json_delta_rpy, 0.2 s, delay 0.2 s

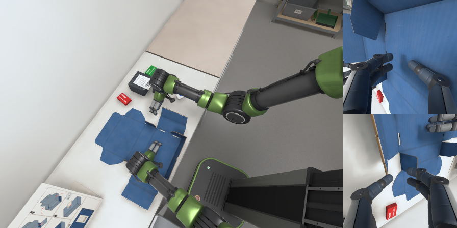R 598 -177 109, 11 49 -87, 0 87 49, 26, tips 0 -22 146, 12 21 146, -12 21 147. L 511 -5 35, -1 -75 -66, 3 66 -75, 30, tips 0 25 146, 12 -22 147, -12 -21 147. Base. Camera 323 132 903, 21 -37 -91, -90 -43 -4

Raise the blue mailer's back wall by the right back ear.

{"right": {"position": {"x": 1.3, "y": 19.4, "z": 1.2}, "rotation": {"roll": -2.2, "pitch": 1.6, "yaw": 1.1}}, "left": {"position": {"x": 0.0, "y": 0.3, "z": 0.0}, "grip": 0.32, "thumb": {"thumb_x": 0.0, "thumb_y": -1.4, "thumb_z": 0.0}}}
